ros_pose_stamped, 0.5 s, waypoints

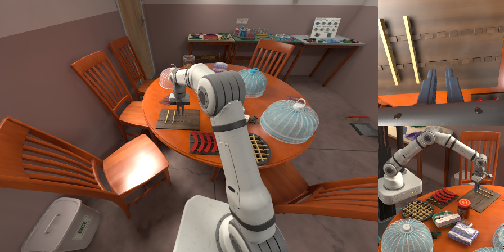R 568 380 80, 0 0 -100, 21 -98 0, 13. Camera 1 171 597, 66 18 -73, 26 -96 0
pose: {position: {x: 0.5677, y: 0.3798, z: 0.0803}, orientation: {x: 0.994, y: 0.106, z: -0.002, w: 0.002}}
gripper: {position: 0.0127}

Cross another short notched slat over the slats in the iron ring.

pose: {position: {x: 0.5784, y: 0.4342, z: 0.0659}, orientation: {x: 0.994, y: 0.106, z: 0.000, w: -0.001}}
